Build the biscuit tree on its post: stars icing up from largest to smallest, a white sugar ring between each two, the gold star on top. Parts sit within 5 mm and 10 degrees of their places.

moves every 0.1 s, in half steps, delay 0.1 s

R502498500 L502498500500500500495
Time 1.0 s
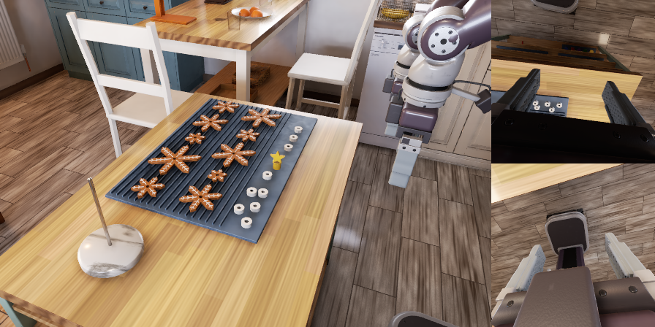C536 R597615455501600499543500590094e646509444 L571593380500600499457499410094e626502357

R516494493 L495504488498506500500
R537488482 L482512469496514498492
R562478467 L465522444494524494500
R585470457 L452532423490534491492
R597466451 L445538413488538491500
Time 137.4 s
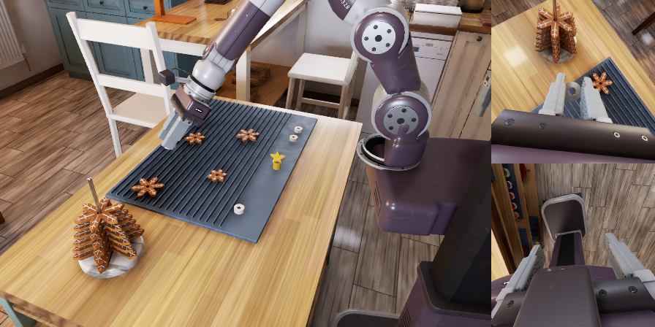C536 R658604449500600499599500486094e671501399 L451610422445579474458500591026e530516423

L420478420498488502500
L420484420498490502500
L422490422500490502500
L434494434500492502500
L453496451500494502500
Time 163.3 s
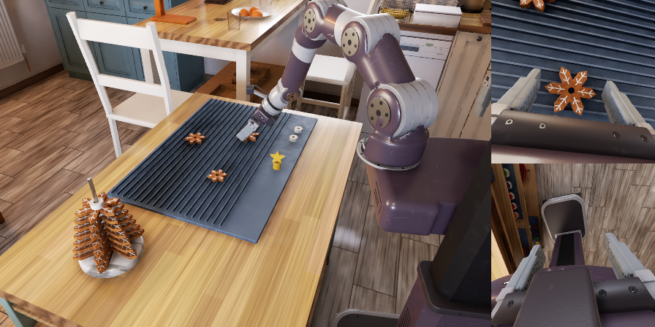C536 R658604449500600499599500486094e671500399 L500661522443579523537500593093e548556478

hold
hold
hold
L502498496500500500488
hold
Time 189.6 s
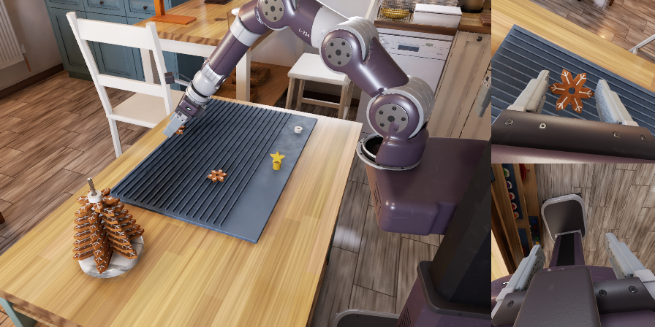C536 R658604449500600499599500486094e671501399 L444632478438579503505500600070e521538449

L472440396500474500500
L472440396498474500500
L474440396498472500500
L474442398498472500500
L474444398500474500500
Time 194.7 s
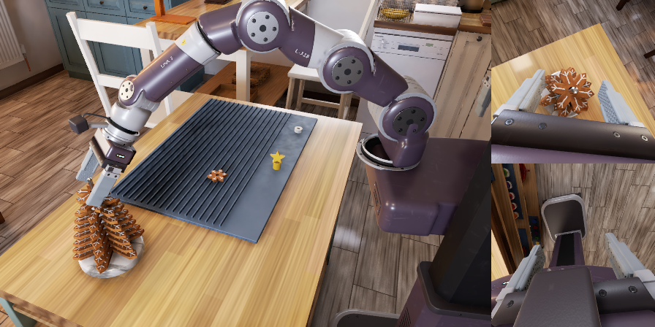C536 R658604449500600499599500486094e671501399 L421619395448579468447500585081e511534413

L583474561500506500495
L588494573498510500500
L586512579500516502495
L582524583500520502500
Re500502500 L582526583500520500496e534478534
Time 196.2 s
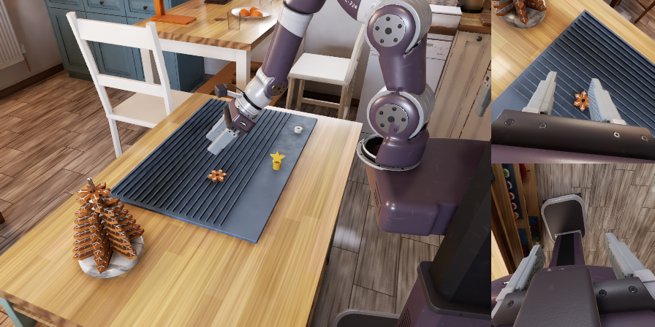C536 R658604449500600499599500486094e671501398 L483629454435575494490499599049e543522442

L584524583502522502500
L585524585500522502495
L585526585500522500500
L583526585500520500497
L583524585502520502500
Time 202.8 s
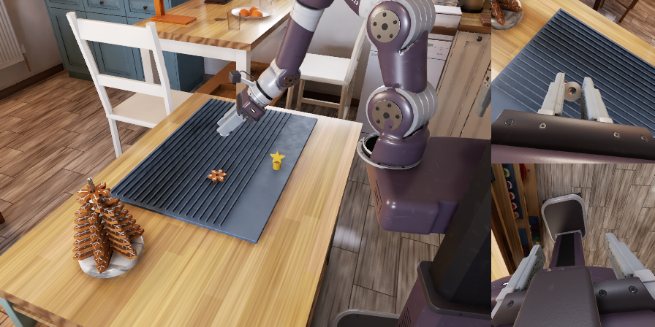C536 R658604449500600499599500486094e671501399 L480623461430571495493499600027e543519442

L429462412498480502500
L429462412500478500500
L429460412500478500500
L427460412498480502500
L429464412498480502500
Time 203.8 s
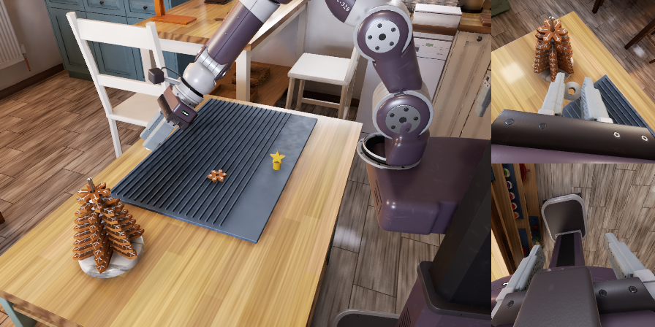C536 R658604449500600499599500486094e671501399 L442607416436572471459500591027e527519422

L429490414498482502500
L440494427498486502500
L457496446500490502500
L478496471500494502500
L493494490
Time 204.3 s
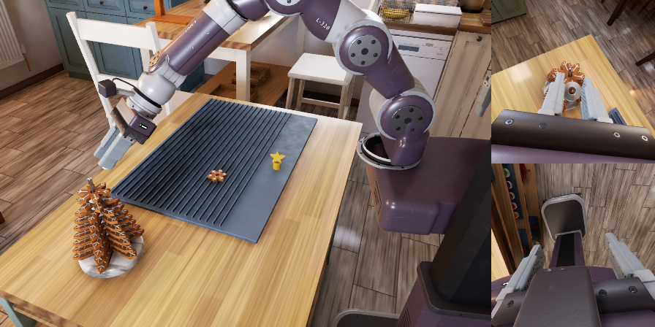C536 R658604449500600499599500486094e671501399 L427606398440571463448500585027e518525416

hold
hold
hold
hold
L502498502
hold
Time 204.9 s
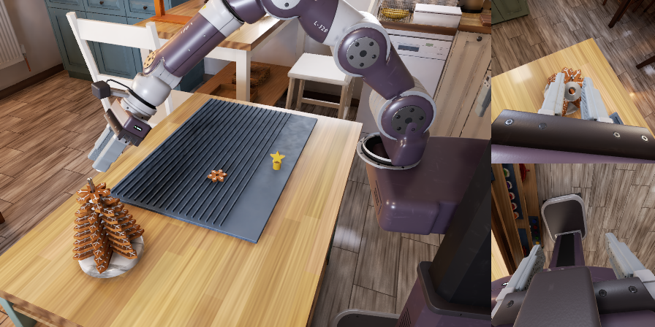C536 R658604449500600499599500486094e671501399 L426606398440571463447500585027e518525416

L504498502
hold
hold
hold
L490500493
L481502487
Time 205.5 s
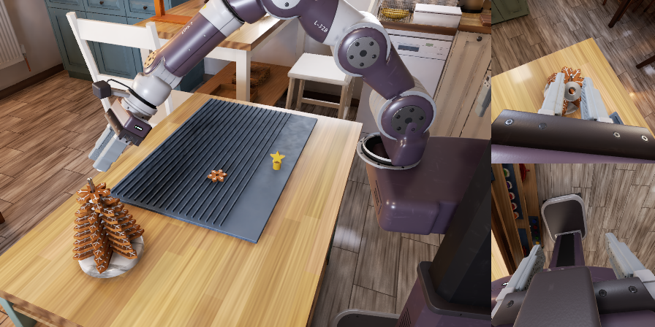C536 R658604449500600499599500486094e671501399 L426606398440571463447500585027e517526416

L475506485
L475506485
L481508487
L486508491
L494512496
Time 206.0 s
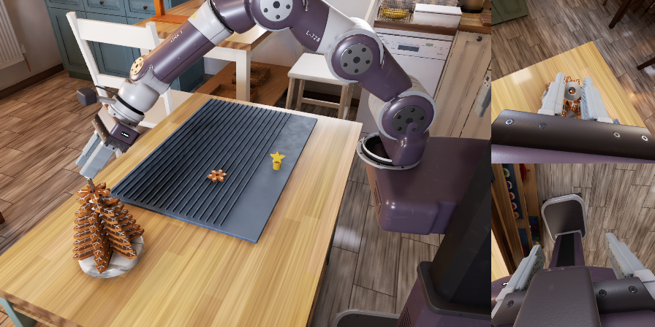C536 R658604449500600499599500486094e671501399 L420608394440571463447500585027e513531414

L500516498
L502524500
L502530500
L502534500
L502530500
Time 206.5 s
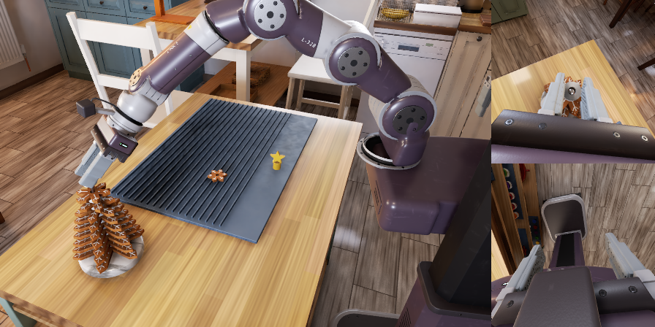C536 R658604449500600499599500486094e671501399 L419615393440571463447500585027e511535414

L502520500
L502508500500500500510
hold
hold
hold
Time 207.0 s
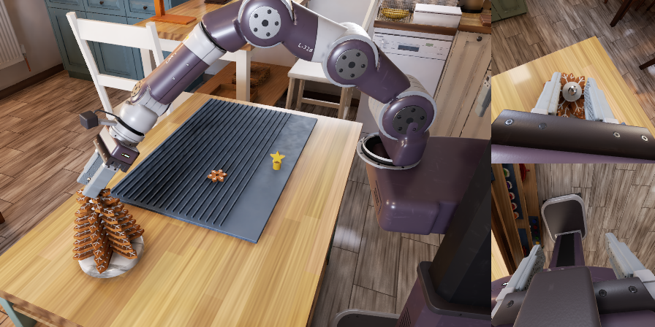C536 R658604449500600499599500486094e671501399 L419619393440571463447500585037e510536414

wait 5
L504496502
hold
hold
hold
L518482509
L535468522
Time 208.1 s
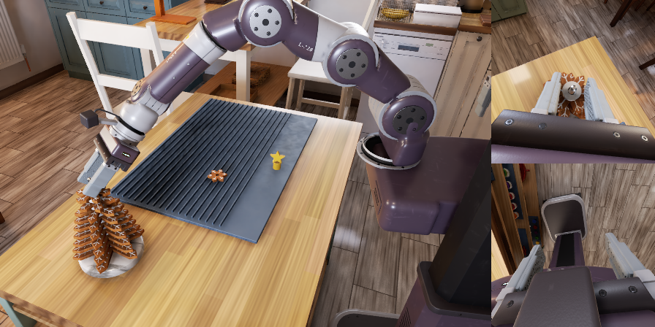C536 R658604449500600499599500486094e671501399 L420618394440571463447500585037e511535414

L560466539
L577476556500498500507
L580502569500498498500
L574530576502496496506
L568546580502496494500
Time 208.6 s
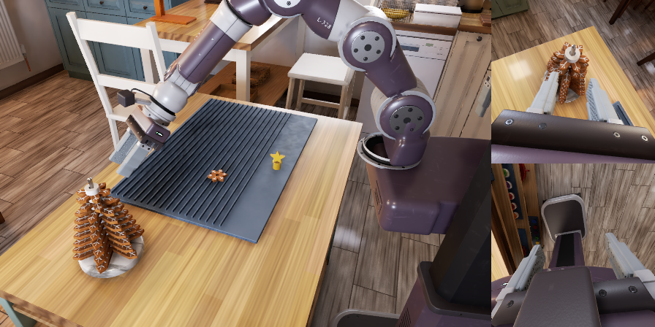C536 R658604449500600499599500486094e671501399 L437615409441571462446500584050e520526422

L566548580502496496506
L568546580502496496500
L570544580502496496506
L570546580502496494500
L568548580504496496506
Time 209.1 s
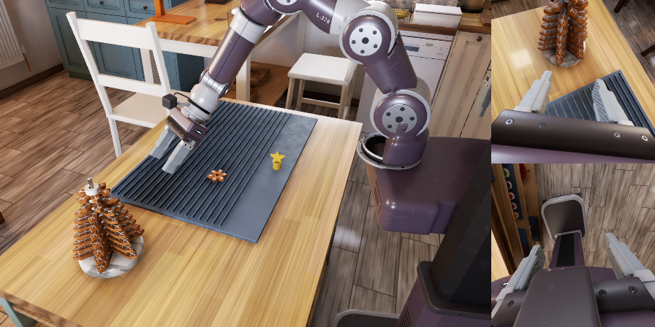C536 R658604449500600499599500486094e671501399 L454627429445574461443500582062e524529436

L566548580504496496500
L566546578504496496500
L568546578502496494500
L568546580502496494500
L566544580504496496500
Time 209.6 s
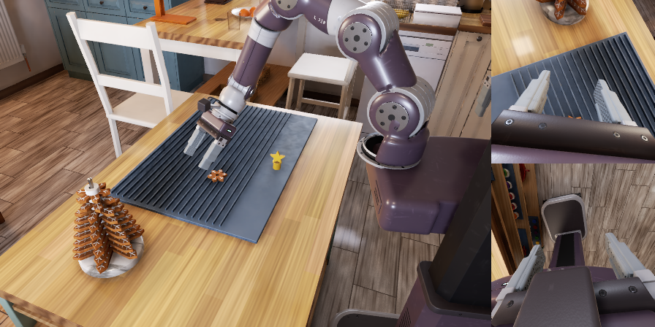C536 R658604449500600499599500486094e671501399 L471640450449576461440500580068e528535451

L564546578504496496500
L556554569
L541560554502498496500
L513554523
L488542495
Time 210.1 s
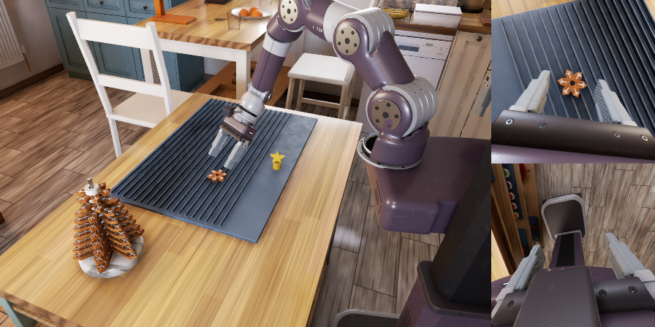C536 R658604450500600499599500486094e671501399 L482654465451578461438500578068e532547464

L485522485502500498500
hold
hold
L502498498
L500500498
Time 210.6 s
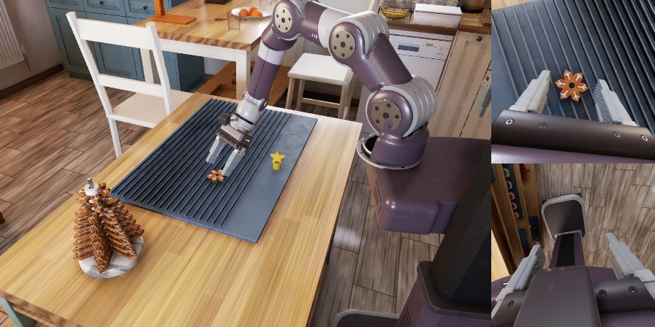C536 R658604449500600499599500486094e671501399 L480657463452579461438500578068e530549463

L494510494
L489520489500502500500
L491524489
L496520496
L500510498
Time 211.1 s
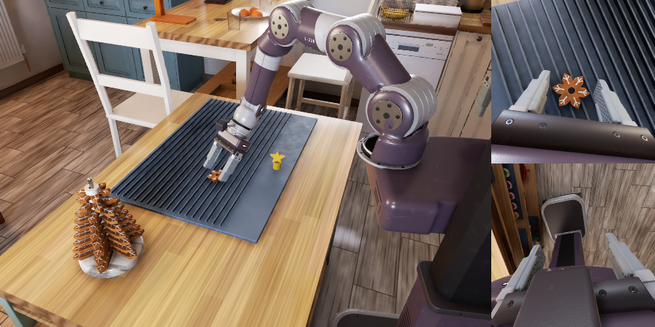C536 R658604449500600499599500486094e671501399 L478662461452579462438501579068e527554463

hold
L502498498
L502498498500500502489
hold
hold
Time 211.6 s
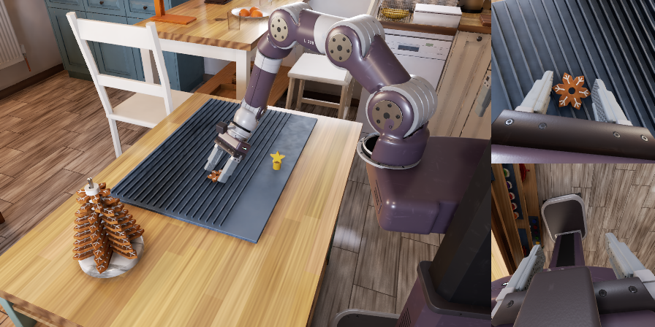C536 R658604449500600499599500486094e671501399 L478662461451578462438500579059e527554463

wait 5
L500498498
L500498496
hold
hold
hold
L500472498502500500496
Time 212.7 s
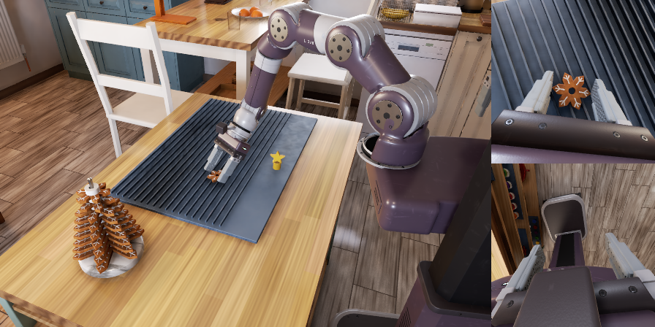C536 R658604449500600499599500486094e671501399 L478662461451578462438500579059e527554463

L496446494
L483424475500502500500
L470418456
L459418442498502500500
L451420435500502500500
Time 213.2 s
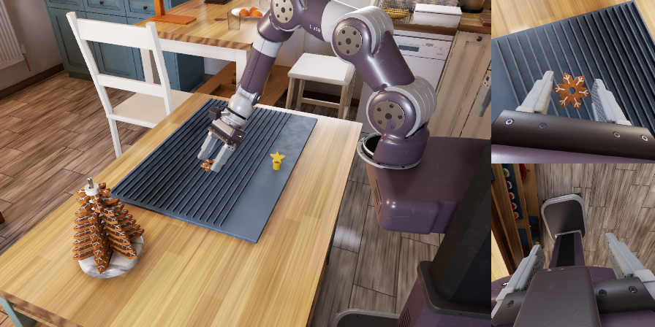C536 R658604449500600499599500486094e671501399 L472645454451579463440500580058e527539454

L450422433500504500500
L450420433
L451422435498504500500
L449422435
L448422433498504502500
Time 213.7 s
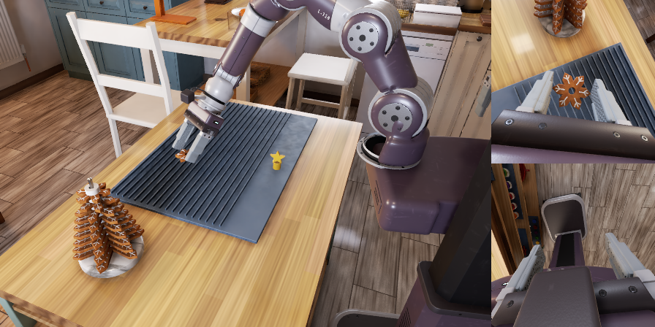C536 R658604449500600499599500486094e671501399 L459625437450579465443500582058e527526438

L448426431
L446434427500502502500
L442442425500504500500
L438452420
L436464416500504502500
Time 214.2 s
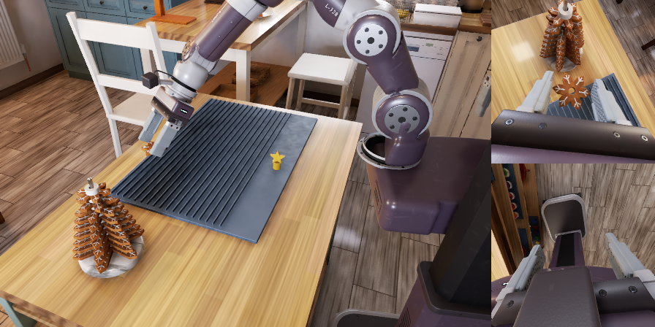C536 R658604449500600499599500486094e671501399 L443609418449579466445500583058e525520425

L435476414500504502500
L436486416
L446492429498502502500
L461498448498502502500
L479498473
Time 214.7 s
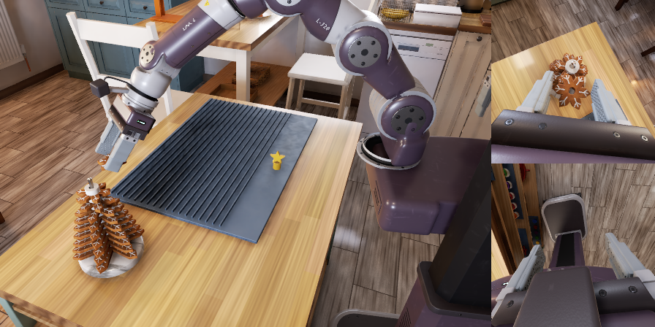C536 R658604449500600499599500486094e671501399 L428606398448579467447500585058e518525415

hold
hold
hold
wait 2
L502500502
hold
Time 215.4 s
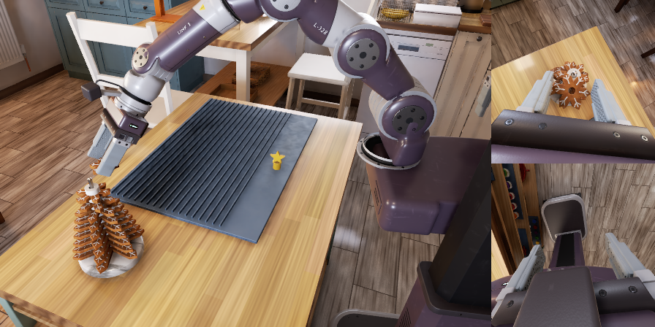C536 R658604449500600499599500486094e671501399 L427606397448579467447500585058e517526414

hold
L504498502
hold
hold
L490500495
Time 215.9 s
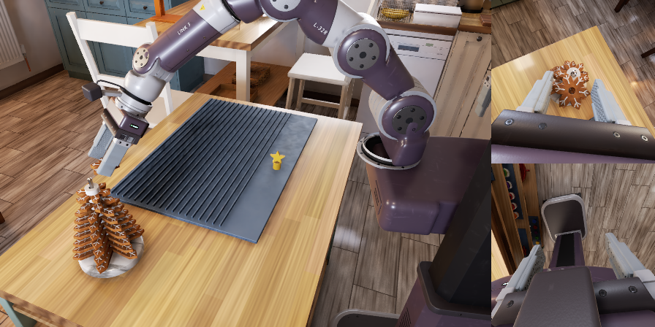C536 R658604449500600499599500486094e671501399 L427607398448579467447500585058e517526414

L479502489
L473504484
L473506484
L477506487
L484508491
